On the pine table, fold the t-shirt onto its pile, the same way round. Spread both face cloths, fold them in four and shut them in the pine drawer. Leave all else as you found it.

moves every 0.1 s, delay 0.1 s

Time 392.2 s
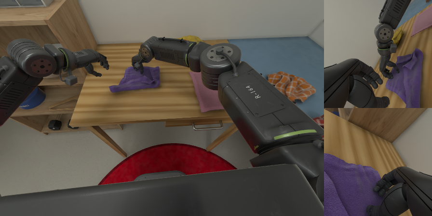C557 R469617384497600503429495571026t513520604i518559605m503559605r489559602l477560591e539557315 L442583345509595530442529424025t513479604i517442606m503442605r489441602l476439592e381574260 E494557

R501502499
hold
R501503499
hold
L501501500
hold
R501502499
Rt501500500
Ri500501500
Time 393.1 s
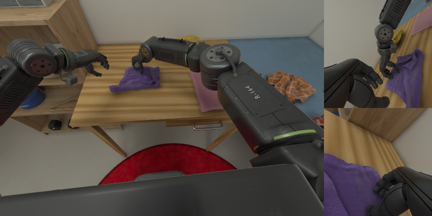C557 R469617384497600503429496571026t513520604i518558605m503559605r489559602l477560591e538557315 L442583345509595530442529424025t513479604i517442606m503442605r489441602l476439592e381575260 E494557

R501503499
hold
L502501500499499499500t500495500i500507499m500505500r500505500l500505500
R501502499 L503503503497499498500r500510500
Ri500499500 L504505506495498497500t500495500m500505500r500505500l501505500
L506508510493497496500t500496500i500505500m500505500r500505500l501505500
R501503499 L508511512490496494500t500496500m500505500l500505500
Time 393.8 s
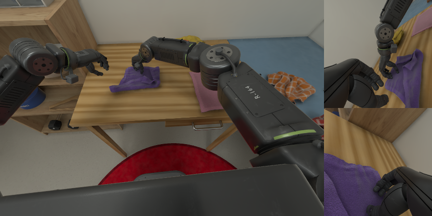C557 R469617384497600503429496571026t513520604i518559605m503559605r489559602l477560591e538557315 L443583346510596527443528423015t513475604i517448605m503446605r489448602l476444592e381575262 E494557

Rt501500501 L509514515488496493500t500496500r500503500l500504500
L511516517487495492500t500494498i500502499m500502499
R501502499 L512519517487495492500t500499500i500501500m500501500
L513520516488495492500t500495498i500503499m500502499
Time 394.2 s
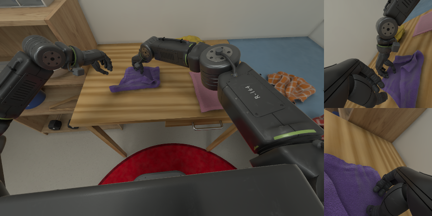C557 R469617384497600503429495571026t513520605i518558605m503559605r489559602l477560591e538557315 L446587350517597516449522417006t513470604i517451605m503451605r489451602l477449592e386577268 E494557

L513521515488496492500t501490496i500506498m500503499
L513522514489496493500t500501501i500499501m500500501
Ri500501500 L514523513490496493500t500499500i500500501m500500501
Rt501500500 L514524512491496493500i500501500m500499500
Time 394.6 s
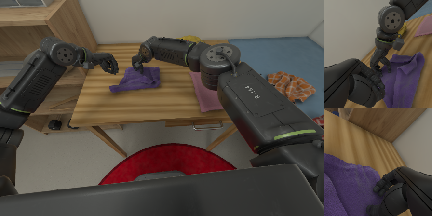C557 R469617384497600503429496571026t513520605i518558605m503559605r489559602l477560591e538557315 L450594355525597503455514412000t513464602i517454604m503453604r489451602l477449592e391580273 E494557

L515525510492497493500t500503501i500499500m500499500
L515526509493497494500
L515528508494497494500
L515528507494498495500
